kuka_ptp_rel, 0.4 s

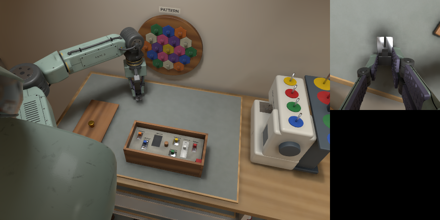R joints -47 95 90 92 -95 -90 -68, 774 12 51, 0 0 -100, -40 92 0, 23. Torso joints 600. Base. Camera 70 -277 788, 64 15 -76, 23 -97 0

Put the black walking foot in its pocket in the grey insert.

PTP_REL {A1 -1.31, A2 3.18, A3 -3.58, A4 5.25, A5 -2.96, A6 -2.68, A7 15.20}
GRIP(13.4)
SET_torso({t1 -0.9})
